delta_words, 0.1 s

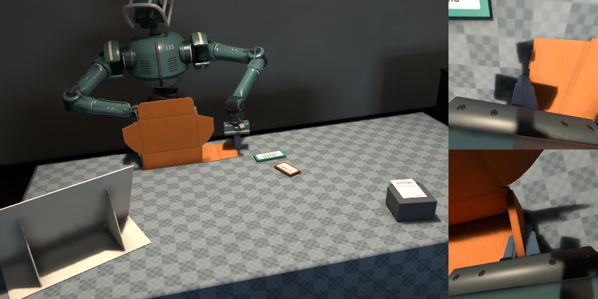R -398 827 1642, 8 88 -47, -99 0 -17, 10. L 9 841 1742, 1 100 0, -100 1 -4, 0. Base. Camera 853, -3 44 90, 100 6 0

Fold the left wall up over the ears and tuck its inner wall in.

R right 1 down 19 near 5 tipnear 1 close 1 L left 8 near 3 tipnear 7 tipright 1 open 1 B500500500
